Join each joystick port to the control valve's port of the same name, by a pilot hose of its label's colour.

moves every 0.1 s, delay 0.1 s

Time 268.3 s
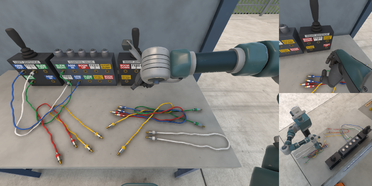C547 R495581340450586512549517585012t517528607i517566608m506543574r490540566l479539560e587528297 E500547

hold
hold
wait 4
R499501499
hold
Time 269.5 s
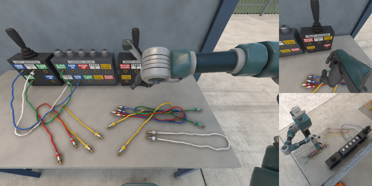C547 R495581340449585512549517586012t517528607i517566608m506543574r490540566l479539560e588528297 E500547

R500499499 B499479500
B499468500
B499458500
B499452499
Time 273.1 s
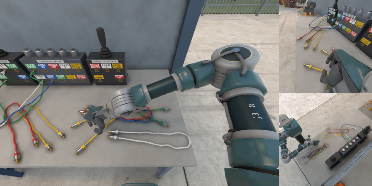C547 R448611299472588462423502563012t517528607i517566608m506543574r490540566l479539560e561542313 E500547

R486515486
R494508493
hold
hold
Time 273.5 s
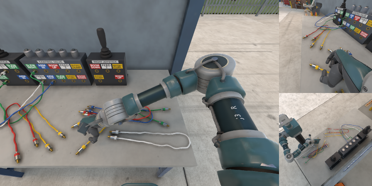C547 R444616294473588461419501559012t517528607i517566608m506543574r490540566l479539560e554549316 E500547

hold
R494504494
R488509488500501499500
R485517483500502499500
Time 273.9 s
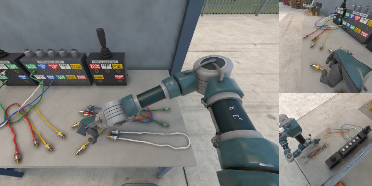C547 R442618293473588461420501559012t517528607i517566608m506543574r490540566l479539560e553550316 E500547

R485522483500503500500
R489524487
R493521491500501500500
R497516495
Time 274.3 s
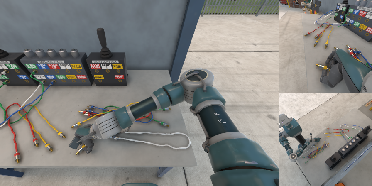C547 R437626287472588462421502562012t517528607i517566608m506543574r490540566l479539560e547562316 E500547

R499510498
hold
R500502499
hold
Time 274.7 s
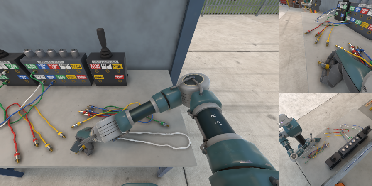C547 R437630287472588462421502562012t517528607i517566607m506543574r490540566l479539560e546566316 E500547

Rm500500501
Rt500503500i500498501
R499500499t500505500i500496501
R498499499
Ri501495500
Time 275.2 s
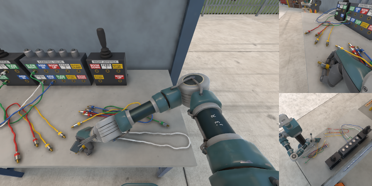C547 R437629287472588462421502562009t517530607i518564608m506543574r490540566l479539560e546566316 E500547

Rt500502500i501495500
Rt500501500i500497500
Rt501508495i502490494m500500499r500500498l500500499
Rt503520487i504481486m500500497r500500497l500500497
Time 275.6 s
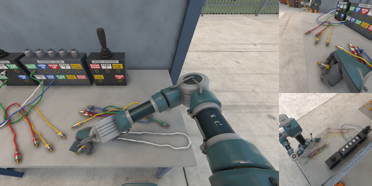C547 R436629287472588462421502562004t517532607i518560609m506543574r490540566l479539560e545566316 E500547

Rt504527480i506475479l501500497
Rt503522485i504479485m500500497r500500497
R499498499t503519489i504481489m500500497r500500497l501501497
R498495498t502518491m500500497
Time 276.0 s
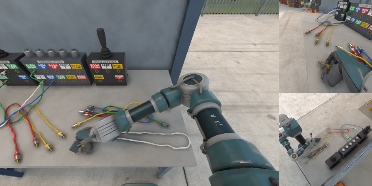C547 R436629287472588462421502562000t518535604i519558606m506543570r490540563l479539557e545566316 E500547

R497490498m500500497r500500497
R497483497t502515492i504483490m500500497r500500497l500500498
R499477499500501500500t502511495i503486493m500500497l500500498
R505471503m500500497r500501497l500500498
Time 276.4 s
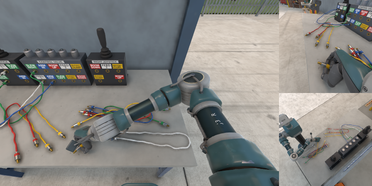C547 R436625286472588462422502562001t518535605i518559608m506543567r490540560l479540554e545563316 E500547

R513470508500505499500l500501498e515472501
R523471514499513499500e524478498
R529475517498520498500m500501499r499501499
R531478519498525498500
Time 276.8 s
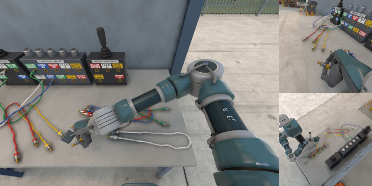C547 R441613290469588464428503569001t518535605i518559608m506543564r490541557l479541552e551553316 E500547

R531483519498527498500t502515492i504484489r499502499l500501499
R530484519498528498500t502518490i504481487m500501499
R528486518497529498500t502520488i505479485
R527488517497530498500t503523486i506477483
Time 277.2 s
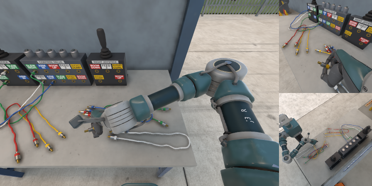C547 R454605299459588475459507591002t518535605i518559608m506545563r490543556l478542551e562551314 E500547

R527489516497530499500t503525484i506475481e509491497
R526489515497529499500t504526483i507475479
R525489516497529499500
R524491515497529499500t504525484
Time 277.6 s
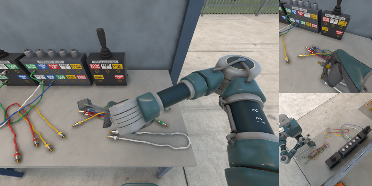C547 R465600307452587490500512599001t518535604i518558607m506545562r490543556l478542551e566548313 E500547

R522492513497527500500
R518493511498523500500
R513494508498518500500t503524485i506475480
R508496505499512500500t503520489i505478484m500500499r500501499
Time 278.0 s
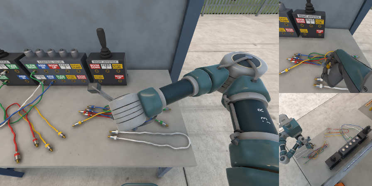C547 R475596313451587505538516591001t518536604i518558607m506545562r490543556l478542551e567546312 E500547

R504498502499507500500t502516492i504481487m500501498r500501498l500501499
Rt502512495i503485491
R500500499500501499500t502510496i503487492l500500499
R499500499m500499501r500500501l500499500
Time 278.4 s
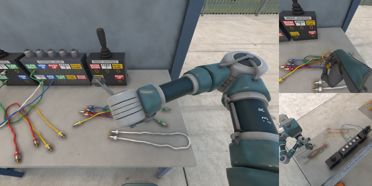C547 R478595315451587509549518585002t518535605i519558608m506546561r490544554l478543550e566545312 E500547

hold
hold
B500506500
B500517500
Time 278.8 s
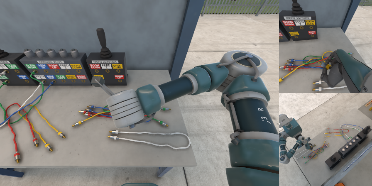C547 R478595315452587510549518585003t518534606i518558608m506545562r490544555l477542550e566545312 E500547

B500531500
B500544500
B499554500
B499560499
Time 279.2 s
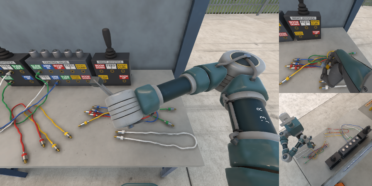C547 R476595315452587510549518585003t518534606i518558608m506545562r490544555l477542550e564545313 E500547

B499562499
B500561500
B500556500
B500548500
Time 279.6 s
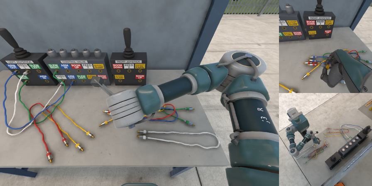C547 R478595315452587510549517585003t518534606i518558608m506545562r490544555l477542550e566545313 E500547

B500537500
B500524500
B500510500
hold
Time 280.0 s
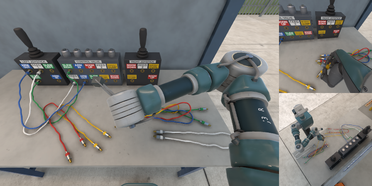C547 R478595315452587510549517585003t518534606i518558608m506545562r490544555l477542550e567545312 E500547

R503499499500500501500
hold
hold
hold
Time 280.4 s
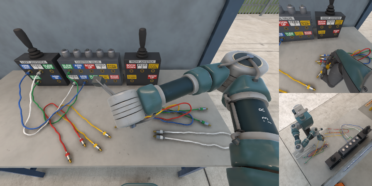C547 R478595315451587510549518585003t518534606i518558608m506545562r490544555l477542550e566545312 E500547

hold
R499500499
hold
hold
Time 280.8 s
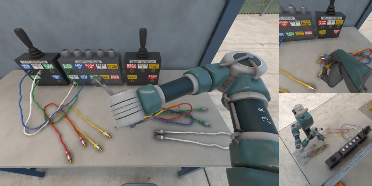C547 R478595315451587510549518585003t518534606i518558608m506545562r490544555l477542550e566545312 E500547

hold
R499501501500502500500
R500502503499503500500
R501504507499506501500
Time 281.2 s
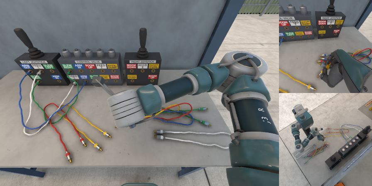C547 R478595315451587510550518585003t518534606i518558608m506545562r490544555l477542550e566546312 E500547

R502506511498509501500
R502508515498512501500
R503510519498514502500
R504512524497517503500
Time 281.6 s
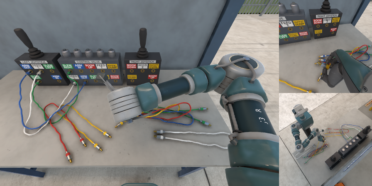C547 R479598320451586513559521578003t518534606i518558608m506545562r490544555l477542550e566548313 E500547

R505514529497520503500
R505516533497522503500
R506517536497523504500
R506517538498524505500
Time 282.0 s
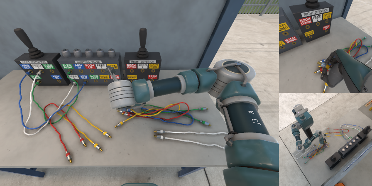C547 R481604333453585523577527558003t518534606i518558608m506545562r490544555l477542550e565553313 E500547

R506517539498523505500
R506517540499522504500t501513494i503485490m500500501l501500501
R505516542499521504500t502516492i504483488
R504516542500519503500t502519490i504481486
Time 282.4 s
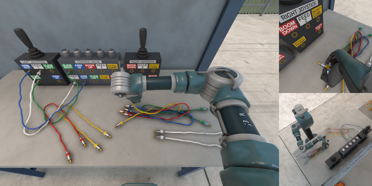C547 R484611350457583535589535529003t518534606i519558608m506545562r490544555l477542550e562559314 E500547

R503515541500517501500t503522487i505479483
R501513536500514500500t504524485i506477481
R498510529501510500500t504528480i506474480
R498506520501506500500t504528481
